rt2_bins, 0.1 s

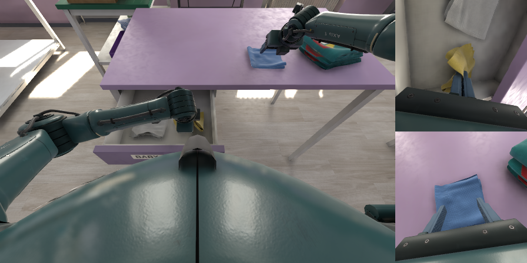R 734 -305 874, 64 -4 -77, -5 -100 1, 72. L 454 37 777, 45 0 -89, 89 -1 45, 2. Base. Head 0 57. Camera 99 0 1250, 54 0 -84, 0 -100 0

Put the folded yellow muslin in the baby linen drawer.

0 128 128 128 128 128 128 88 127 128 126 128 133 128 255 128 128 128 128 128
